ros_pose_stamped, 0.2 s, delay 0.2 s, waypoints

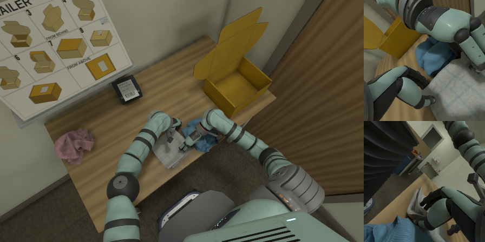R 372 -172 36, 1 27 -96, 3 96 27, 27, tips 13 20 104, 18 60 105, 3 58 105. L 481 -174 37, -1 17 -98, -10 98 17, 27, tips 13 -20 105, 18 -59 105, 3 -59 105. Base. Camera 196 24 897, 32 -28 -91, -60 -80 3
right_pose: {position: {x: 0.3717, y: -0.1721, z: 0.0360}, orientation: {x: 0.014, y: 0.990, z: 0.137, w: 0.001}}
right_gripper: {position: 0.0267}
right_thumb: {thumb_x: 0.0126, thumb_y: 0.0198, thumb_z: 0.1044}
right_index: {index_x: 0.0177, index_y: 0.0598, index_z: 0.1052}
right_middle: {middle_x: 0.0031, middle_y: 0.0584, middle_z: 0.1050}
left_pose: {position: {x: 0.4812, y: -0.1740, z: 0.0366}, orientation: {x: 0.050, y: -0.995, z: -0.088, w: 0.001}}
left_gripper: {position: 0.0270}
left_thumb: {thumb_x: 0.0127, thumb_y: -0.0196, thumb_z: 0.1046}
left_index: {index_x: 0.0180, index_y: -0.0593, index_z: 0.1050}
left_middle: {middle_x: 0.0033, middle_y: -0.0590, middle_z: 0.1052}
base: {forward: 0.0000, left: 0.0000, turn_left: 0.000}

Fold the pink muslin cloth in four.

right_pose: {position: {x: 0.3721, y: -0.1760, z: 0.0395}, orientation: {x: 0.014, y: 0.990, z: 0.137, w: 0.000}}
right_gripper: {position: 0.0278}
right_thumb: {thumb_x: 0.0124, thumb_y: 0.0192, thumb_z: 0.1045}
right_index: {index_x: 0.0176, index_y: 0.0594, index_z: 0.1053}
right_middle: {middle_x: 0.0031, middle_y: 0.0595, middle_z: 0.1049}
left_pose: {position: {x: 0.4806, y: -0.1764, z: 0.0405}, orientation: {x: 0.047, y: -0.995, z: -0.085, w: 0.002}}
left_gripper: {position: 0.0280}
left_thumb: {thumb_x: 0.0129, thumb_y: -0.0190, thumb_z: 0.1049}
left_index: {index_x: 0.0180, index_y: -0.0590, index_z: 0.1050}
left_middle: {middle_x: 0.0034, middle_y: -0.0599, middle_z: 0.1051}
base: {forward: 0.0000, left: 0.0002, turn_left: 0.000}
